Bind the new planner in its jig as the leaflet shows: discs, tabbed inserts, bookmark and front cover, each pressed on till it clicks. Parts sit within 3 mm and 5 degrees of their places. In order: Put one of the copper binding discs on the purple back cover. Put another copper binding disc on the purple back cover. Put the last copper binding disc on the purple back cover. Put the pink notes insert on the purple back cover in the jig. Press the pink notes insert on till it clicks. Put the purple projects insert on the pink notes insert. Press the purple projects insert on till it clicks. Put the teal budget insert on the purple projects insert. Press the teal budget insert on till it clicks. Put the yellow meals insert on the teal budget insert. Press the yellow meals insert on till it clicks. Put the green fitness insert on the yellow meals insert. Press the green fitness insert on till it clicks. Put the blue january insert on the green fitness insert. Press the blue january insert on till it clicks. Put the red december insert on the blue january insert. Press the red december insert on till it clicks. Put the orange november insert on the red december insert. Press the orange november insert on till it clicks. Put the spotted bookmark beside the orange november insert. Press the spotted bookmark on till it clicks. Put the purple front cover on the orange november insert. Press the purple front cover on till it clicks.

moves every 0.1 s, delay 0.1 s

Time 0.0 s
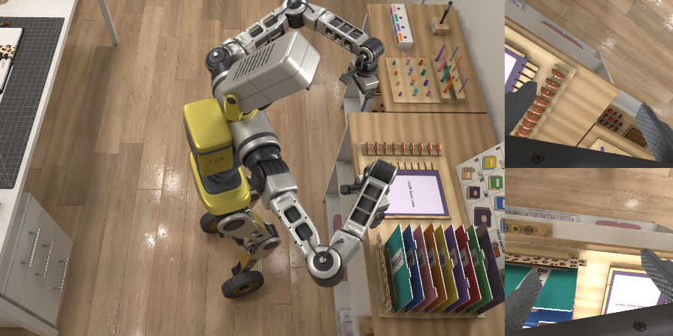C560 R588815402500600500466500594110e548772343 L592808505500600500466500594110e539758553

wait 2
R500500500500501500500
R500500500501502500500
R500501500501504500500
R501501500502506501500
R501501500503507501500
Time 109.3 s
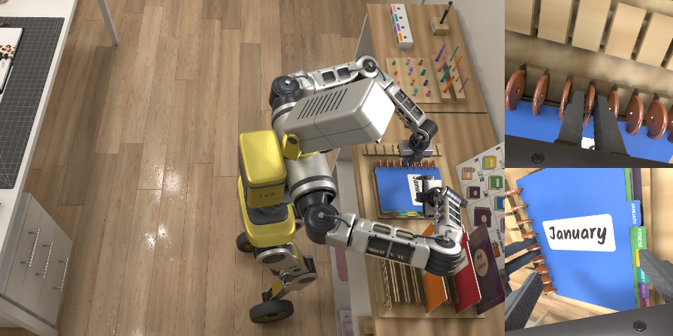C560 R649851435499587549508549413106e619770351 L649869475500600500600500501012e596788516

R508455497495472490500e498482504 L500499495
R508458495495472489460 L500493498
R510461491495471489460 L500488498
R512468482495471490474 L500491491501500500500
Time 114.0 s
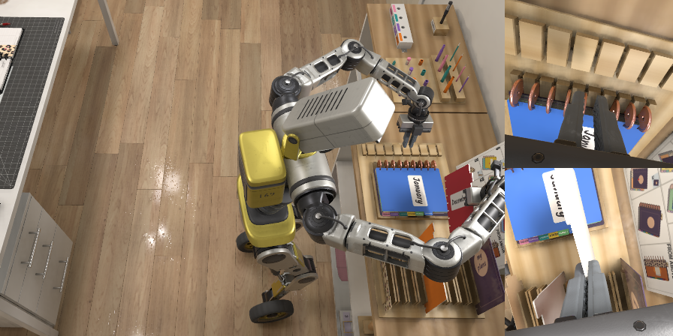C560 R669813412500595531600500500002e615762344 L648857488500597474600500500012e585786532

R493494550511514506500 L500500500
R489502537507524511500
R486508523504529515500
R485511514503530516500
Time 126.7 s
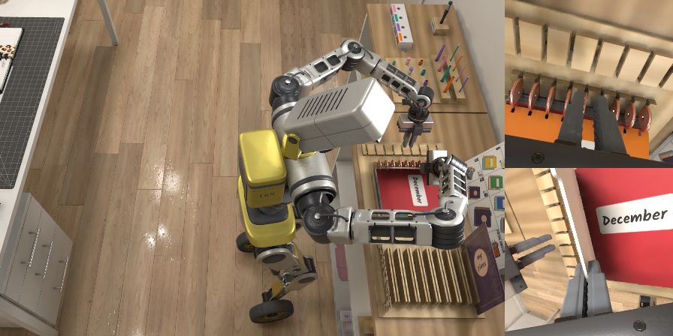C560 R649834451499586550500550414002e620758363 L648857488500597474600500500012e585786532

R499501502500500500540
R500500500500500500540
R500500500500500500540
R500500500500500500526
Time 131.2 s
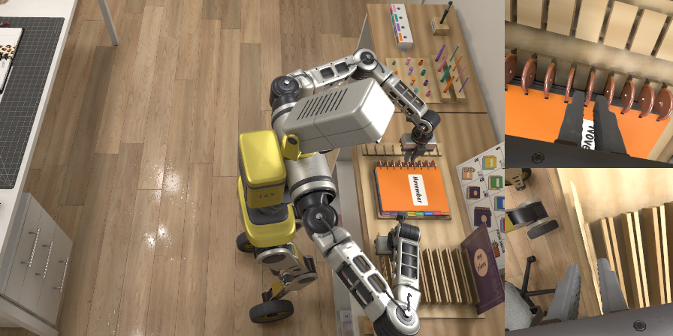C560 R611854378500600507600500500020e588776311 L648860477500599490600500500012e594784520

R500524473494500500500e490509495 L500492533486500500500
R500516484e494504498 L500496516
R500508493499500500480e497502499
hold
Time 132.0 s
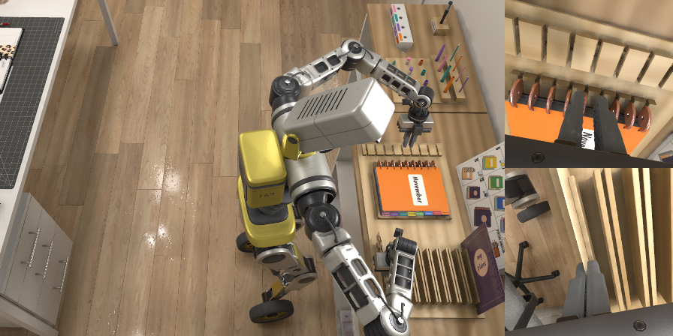C560 R611863369500600500600500500000e583780308 L649857488500597474600500500012e585786532

R500455512503500500500
R500460533507500500500
R500471551510500500500
R500479561513500500500
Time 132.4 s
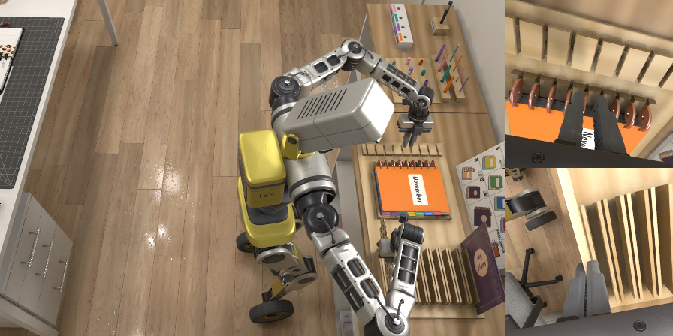C560 R611846378500600507600500500000e582778308 L649857488500597474600500500012e585786532

R500483565514500500500e538487525
R500485566515500501500e538488530
R500484567515500501500e536491533
R500484567515500500500e533493533
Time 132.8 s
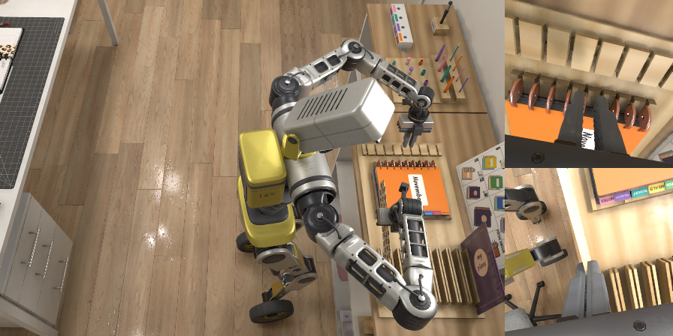C560 R611838406500596527600500500000e598773319 L649857488500597475600500500012e586786532

R506488562514506502500
R515495554511517508500
R523502543508525513500
R528508532504530515500
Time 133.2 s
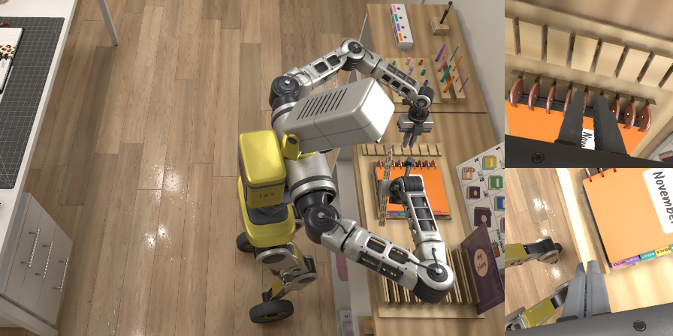C560 R615834431499590543598509485000e612771334 L649857488500597475600500500012e585786532

R531511524502532516500
R531511522502532516500
R530511521502532516500e510507522
R530511521502532516500e509505522
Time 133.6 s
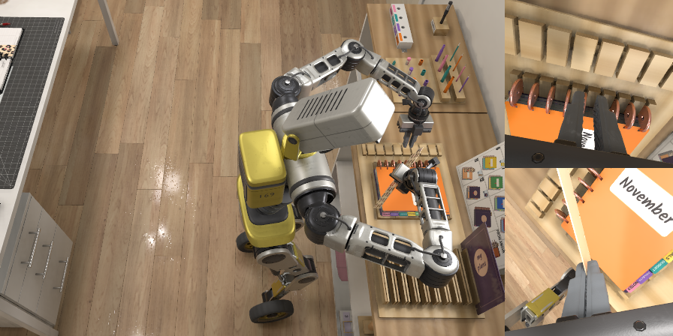C560 R628839442498589546576532443000e618775345 L649857488500597475600500500012e585786532

R531511521502532516500
R530512521501531517500
R529512522501531516500 L500499500
R529514522501530515500
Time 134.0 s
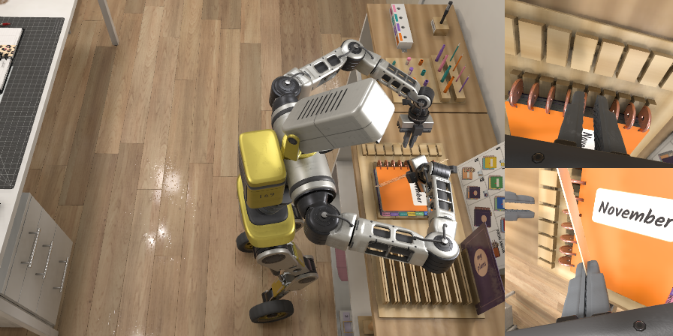C560 R641844451498587549532547418000e622779355 L649857488500597475600500500012e585786532

R523518520501523512500
R512524516501513506500
R504521510
R500510504
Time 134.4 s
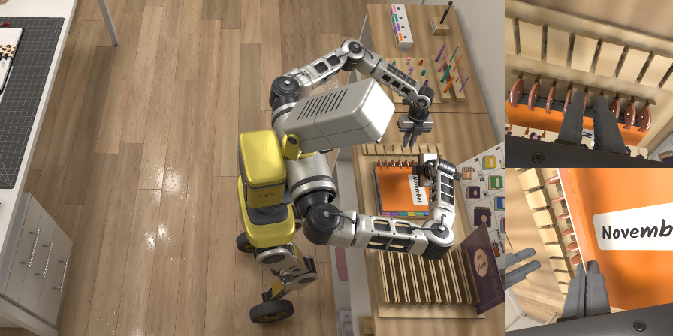C560 R649852459499587550500550413000e624785366 L649857488500597474600500500012e585786532

hold
R500500500500500500500
hold
hold
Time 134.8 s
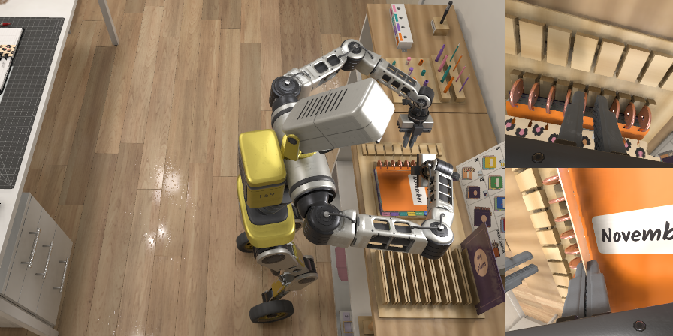C560 R649854460500586550500550414000e624786367 L649857488500597474600500500012e585786532

R499503506
R498506512
R498505514500501500500
R500503511
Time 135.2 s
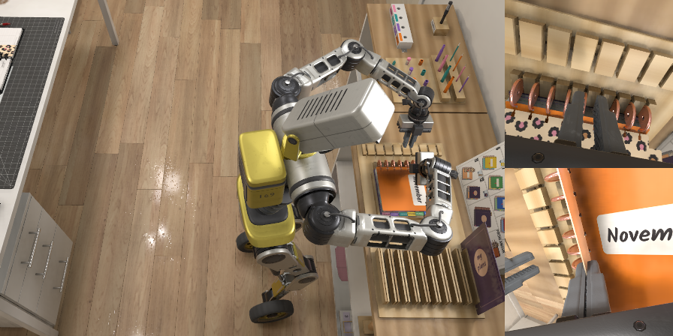C560 R648855463500586550500550414000e624787370 L649857488500597474600500500012e585786532

R500502507
R500501503500500500540
R500501501500500500540
R500500500500500500540
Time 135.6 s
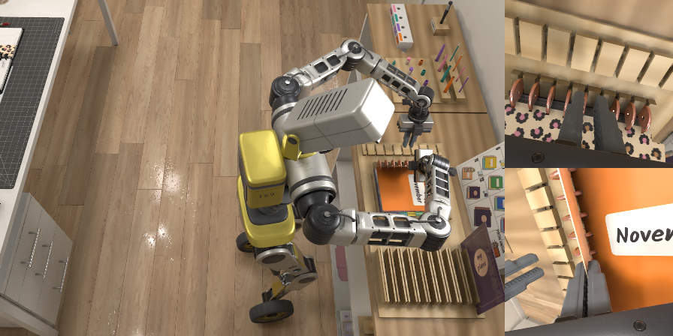C560 R648856466500586550499550414017e624788373 L649857488500597474600500500012e585786532

R500500500500500500511
R500500499
R500503494
R500506489
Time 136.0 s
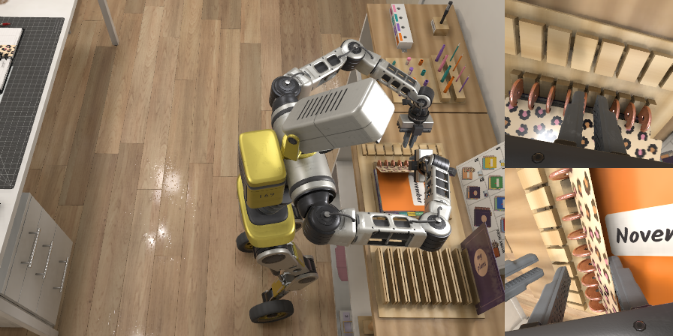C560 R648856465500586550499550414044e624788373 L649857488500597474600500500012e585786532

R500509489
R500511491
R499510494
R500507495
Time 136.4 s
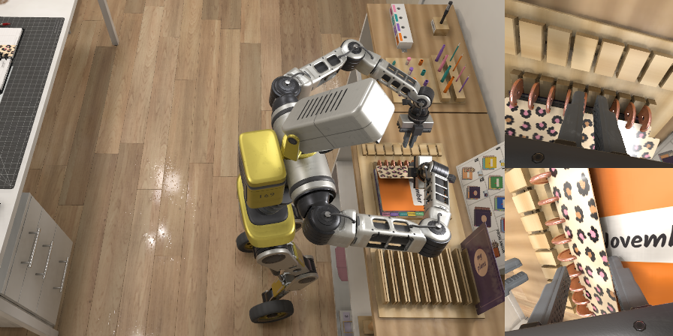C560 R648860461500587550499550413044e624790370 L649857488500597474600500500012e585786532

R500504491
R500500486 L500501498501500500500
R500489479 L500505490507500500500
R501477473500498499476 L500510481514500500500
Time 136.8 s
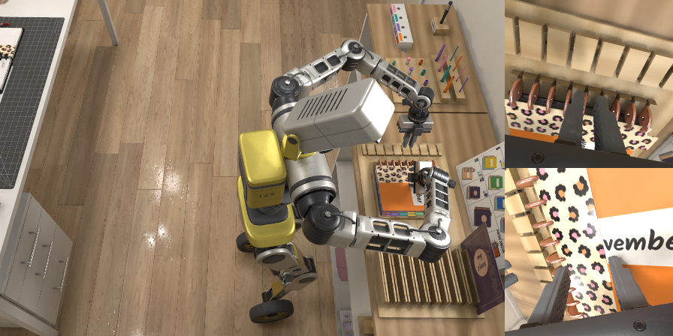C560 R648861456500587550499550414044e623790366 L649858487500597476600500501012e586786532

R506467469498488495500 L500514476517500500500
R512461468496477492500 L500517477516500500500
R515459469495471490500 L500518483510500500500
R515459468495470489500 L500516489
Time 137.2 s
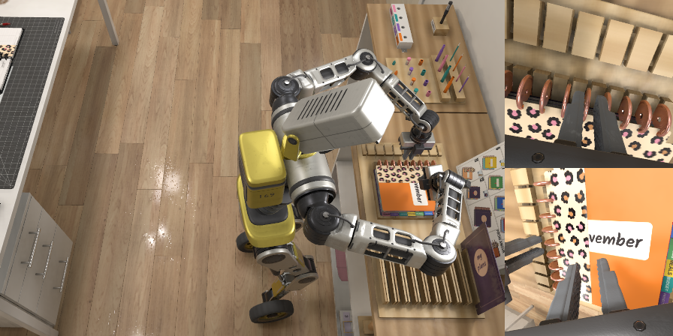C560 R652846443497588547523546414020e621783355 L649864477500600499600500500012e594785521

R515461467495471489500 L500509493
R517463466495471489500e496479491 L500503494
R521468463494471489500e497483494 L500500495
R525473460494471489500e497489495 L500499496
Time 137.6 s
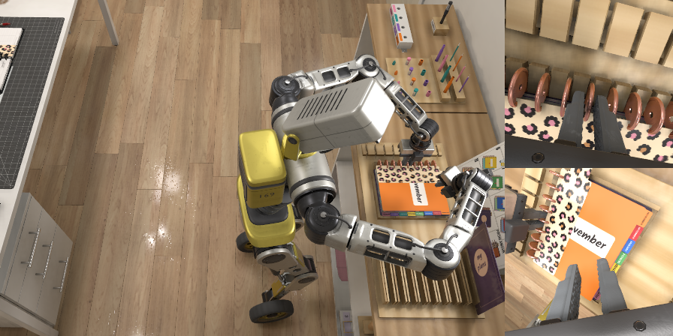C560 R659829428494592538565533431020e620776350 L649867474500600500600500500012e596787516

R528481458495472490500e498493497 L500494498
R531485458495473490500 L500489498
R532487458495473489500 L500491491
R532489457495473489500 L500498483
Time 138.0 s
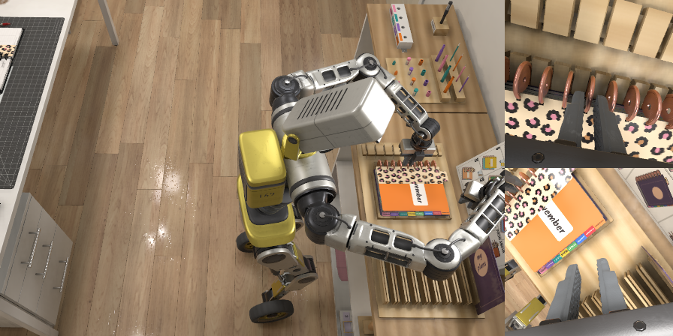C560 R672821410495596528591516463020e619772348 L649864473500600500600500501012e596785516

R533489456496473490500 L500504485
R531490460496475491500 L500510493
R518493476497485494500 L500513499
R506498492498494497500 L500514500
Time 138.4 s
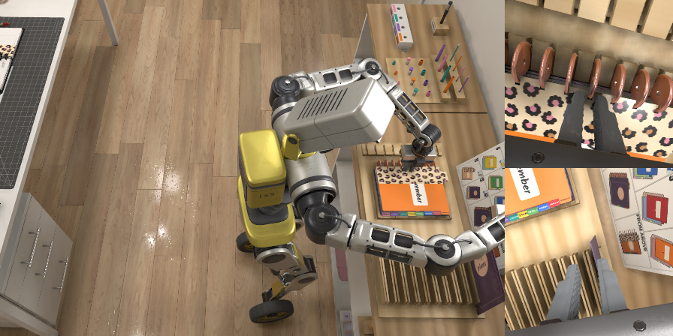C560 R685816392499598522600502498020e619770351 L649866468500600500600500500012e597787513

L500514500
hold
hold
R502501501
